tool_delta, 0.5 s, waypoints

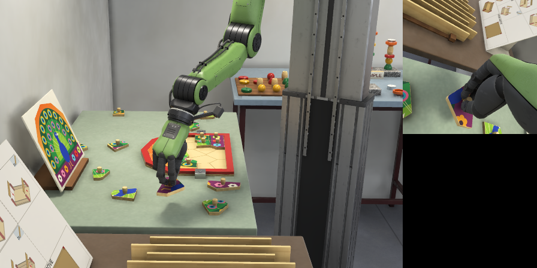R -68 544 1192, -7 99 11, -42 7 -90, 4, tips 15 35 124, 24 51 125, 6 57 125, -10 40 61. Base. Camera 1404, 0 34 94, 100 -1 0

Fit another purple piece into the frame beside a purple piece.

R491424497520532560496t500504499i499499500m500497498r500501498 B500500500
